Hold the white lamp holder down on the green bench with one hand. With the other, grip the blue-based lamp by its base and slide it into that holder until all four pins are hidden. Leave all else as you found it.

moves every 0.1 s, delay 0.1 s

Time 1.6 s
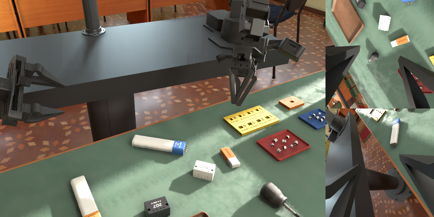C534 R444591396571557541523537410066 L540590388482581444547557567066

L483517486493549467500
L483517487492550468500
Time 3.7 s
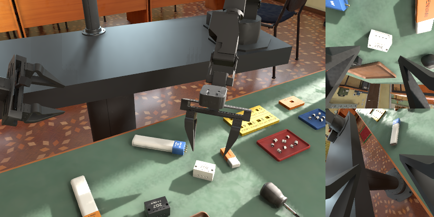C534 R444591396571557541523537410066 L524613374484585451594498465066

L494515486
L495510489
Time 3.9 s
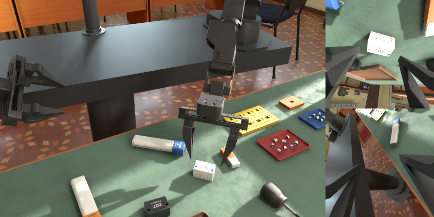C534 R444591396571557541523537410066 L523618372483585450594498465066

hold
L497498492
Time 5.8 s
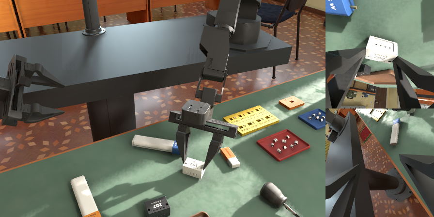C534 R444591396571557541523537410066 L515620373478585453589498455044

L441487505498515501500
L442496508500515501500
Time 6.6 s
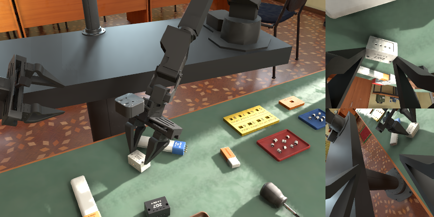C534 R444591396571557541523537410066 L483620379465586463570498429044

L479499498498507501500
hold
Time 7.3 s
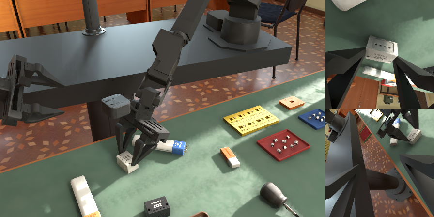C534 R444591396571557541523537410066 L477621379462585465565498424044

R528499482493494498500 L497493499
R541505476489489498500 L500473499497500502500
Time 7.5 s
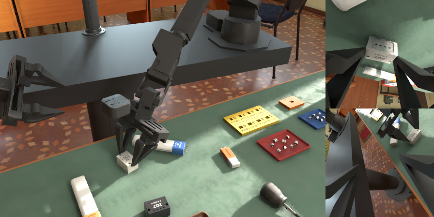C534 R445591396571557541523537410066 L477621379462585465564498424060

R547510474486486499500 L504450500496501502500
R546513475483483500500 L514435504495508495500
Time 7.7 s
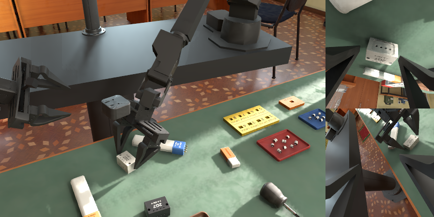C534 R450591392570558542528532409066 L478622380462586466564498423066

R542514476482482501500 L521421505493517488500
R538515478481482503500 L526428507494524480500
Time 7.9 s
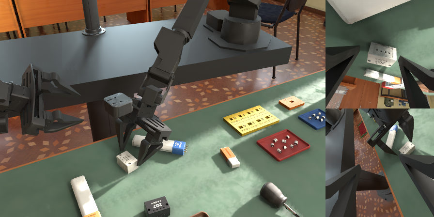C534 R457593388566562543535525410066 L480619382463587467563497422066

R534516480481483503500 L527443509496528474500
R531516482480483504500 L529466511500529469500
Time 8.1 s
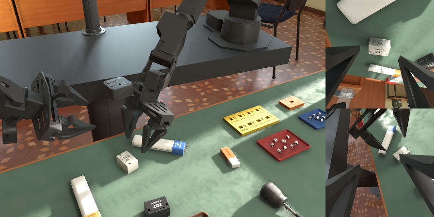C534 R462596385560567543544518412066 L484611384468590470552490415066

R529517484480484504500 L530483512502529467500
R526517485482485504500 L529488512503528465500
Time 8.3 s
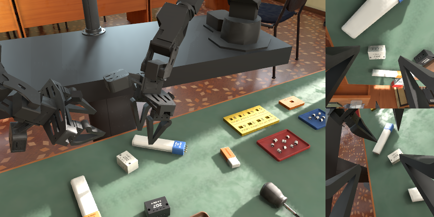C534 R466599382555573542551510415066 L489609387479595476536484408066

R522518487484487504500 L528492512504526464500
R518516489488491503500 L527496513505525463500
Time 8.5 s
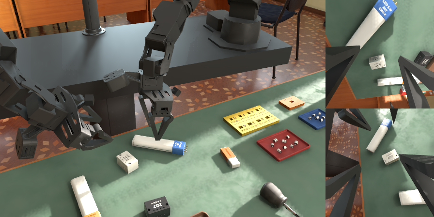C534 R470603380549578539558504418066 L494608389494598480518482403066

R514514492492494502500 L526500513506523463500
L523501511506520466500
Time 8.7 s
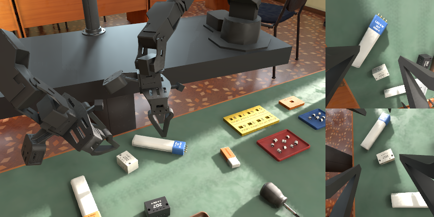C534 R472606378544582536563500422066 L499608391511598483501483402066

R508502496 L519502508506516470500
L513501505504512476500
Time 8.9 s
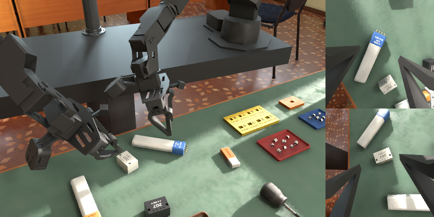C534 R473609377542584535564499424066 L503609394528595484486488402066

L509500503503508482500
L504498500501505489500
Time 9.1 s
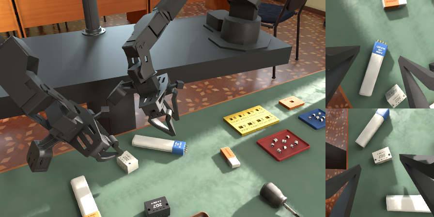C534 R473610377542584535565499424066 L506611395541590485478494403066

hold
hold
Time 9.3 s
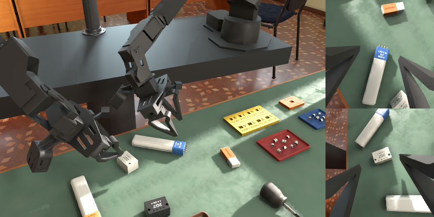C534 R473610377542584535565499424066 L508612396547587485474498403066

hold
L497494497
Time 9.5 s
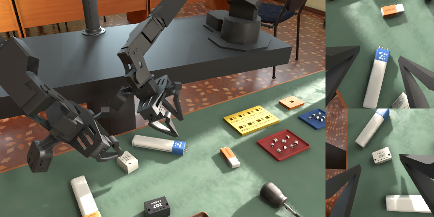C534 R473610377542584535565499424066 L508612396549586485474498404066

hold
R506495498498499498500 L497496496
R509502498496496498500 L500503492500502501500
R513510498493492498500 L502511486501502503500
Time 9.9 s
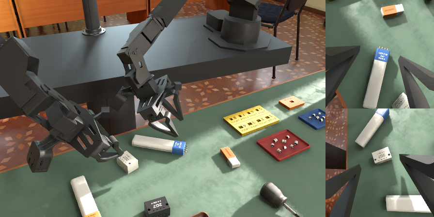C534 R473610377542584535565499424066 L508612396549586485474498404066

R515520500492491498500 L501520484501502504500
R515526502493492499500 L499525485
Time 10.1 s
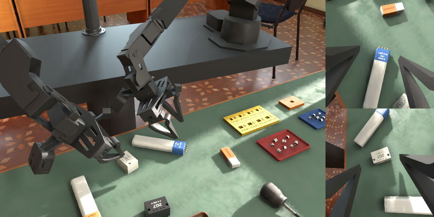C534 R474611377541585534567497426066 L508614395549586486472500404066

R514526503 L495524490500501502500
R513523504498498498500 L492519494499502501500
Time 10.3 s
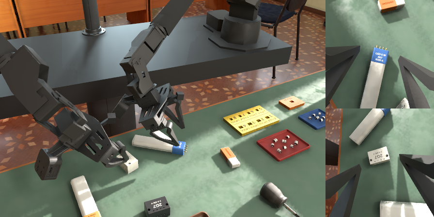C534 R476616377539586533571495429066 L509618393547587486472500404066

R511517503 L492513496
R509511502 L491508496
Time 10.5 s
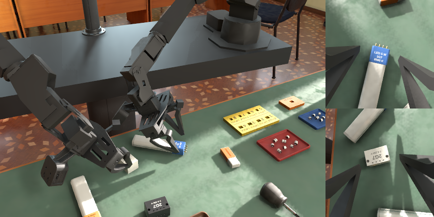C534 R477621378538587532572494431066 L509622393547587487472501404066

R508504501 L493503496
hold
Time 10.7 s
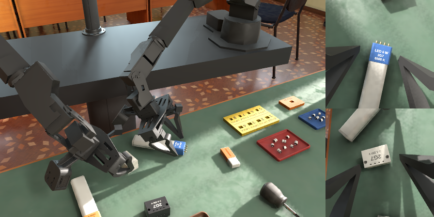C534 R477624379538586533572494431066 L508625393547587487471501404066

hold
hold
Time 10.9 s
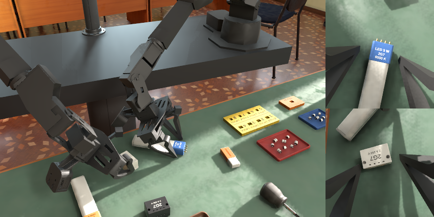C534 R478625379538586533572494431066 L508626393547587487471501404066

hold
R507494498499500498460 L495494496498500501460
R507494498499500498460 L495494496498500501460
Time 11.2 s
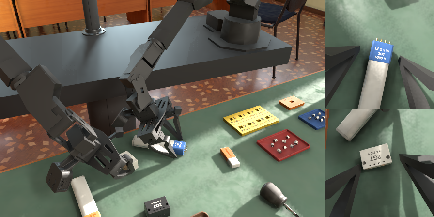C534 R478625379538586533572494431066 L508626393547587487471501404066

R506494499499500498460 L495494496498500501460
R506494499499500498490 L496494496498500501469
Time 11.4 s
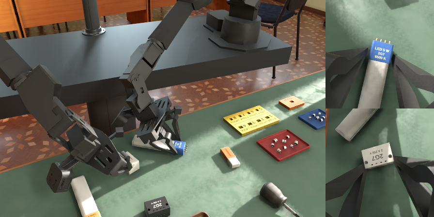C534 R478625379539586532572494431044 L507626393547587486471501404031

R505494499499500498490
R505494499499500498490
hold
R505494499
hold
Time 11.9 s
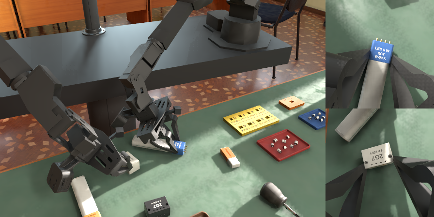C534 R478625379539586532572494431044 L507626393547587486471501404031

hold
R506488499499502497500 L495485495497501502500
R507479499498506496500 L494470494495501503500
R506474500498510495500 L492459493492507503500
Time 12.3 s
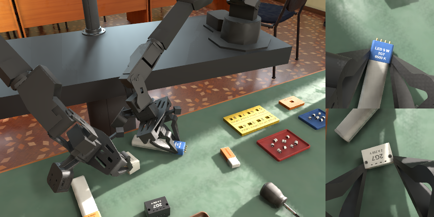C534 R478625379539586532571494430044 L507626393547587486471501404031

R506474500498511495500 L490452491487518500500
R504479499497510496500 L486448487482530497500
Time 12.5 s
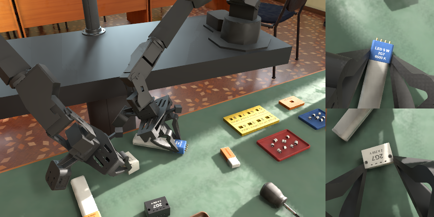C534 R478625379541586530567494426044 L508625394547587484468500405031

R501489497497508498500 L485453487481540495500
R497497496497505500500 L484459488482545494500
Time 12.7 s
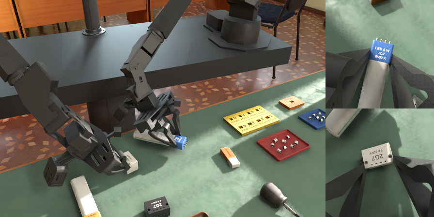C534 R477625380543586527563494422044 L507620392546584470454494412031

R494505496497502502500 L484464489485548495500
R492508496 L484466489487549496500
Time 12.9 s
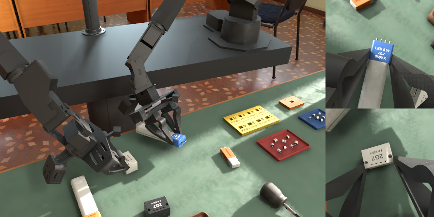C534 R477625380543586526560493421044 L506618392541579454434491426031

R492509496497499502500 L485469489490549497500
L485471490493549498500
